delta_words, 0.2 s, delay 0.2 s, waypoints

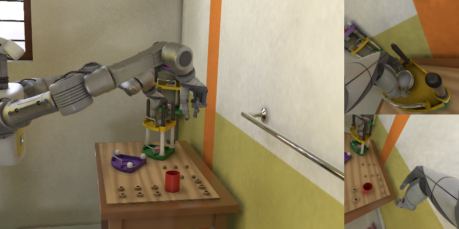R 76 323 1445, 0 100 0, 62 0 78, 17, tips 15 27 134, 17 75 135, 7 47 80, -11 43 71. L -45 477 2031, 0 100 0, -55 0 -83, 52, tips 13 -16 134, 26 -85 135, 7 -84 135, -11 -45 64. Base. Camera 663, 1 22 98, 100 -3 0

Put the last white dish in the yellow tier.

R away 1 close 2t500501500i500500500m500500500r500501499 L down 9 away 1 cw 1 close 15t500496500i500502500m500502500r500500501 B500500500
